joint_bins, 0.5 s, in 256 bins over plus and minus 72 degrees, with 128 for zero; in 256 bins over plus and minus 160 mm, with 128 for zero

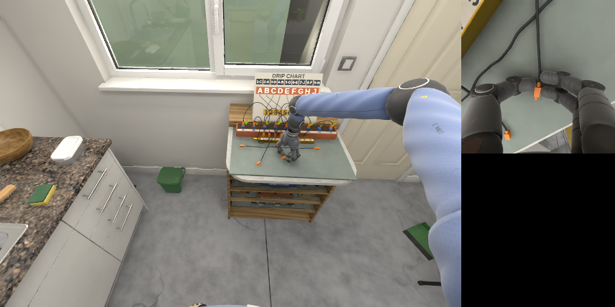R joints 85 27 -121 63 -57 9 -93, 921 -304 854, 1 0 -100, -73 -68 -1, 7, tips 0 -15 159, 15 13 160, -15 15 160. Torso joints 897. Base. Camera 138 -4 1713, 68 2 -73, 2 -100 0

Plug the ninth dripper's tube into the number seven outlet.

129 129 128 129 127 128 128 10 128 125 128 128 123 128 128 131 128 128 128 128 128
